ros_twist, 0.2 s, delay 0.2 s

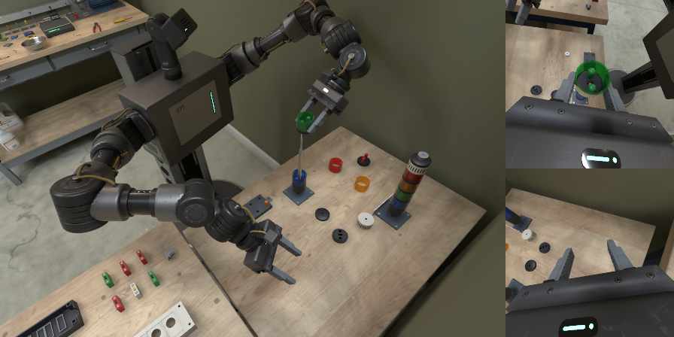R 722 -244 188, 68 28 -68, 38 -93 0, 62. L 540 81 321, -26 -68 -68, -93 36 0, 49. Base. Camera 880 -498 862, -48 48 -73, 76 64 -8

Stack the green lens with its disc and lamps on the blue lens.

right_twist: {linear: {x: 0.000, y: 0.000, z: 0.000}, angular: {x: 0.00, y: 0.00, z: 0.00}}
right_gripper: {position: 0.062}
left_twist: {linear: {x: -0.003, y: 0.000, z: -0.035}, angular: {x: 0.00, y: 0.00, z: 0.00}}
left_gripper: {position: 0.043}
cmd_vel: {linear: {x: 0.000, y: 0.000}, angular: {z: 0.00}}
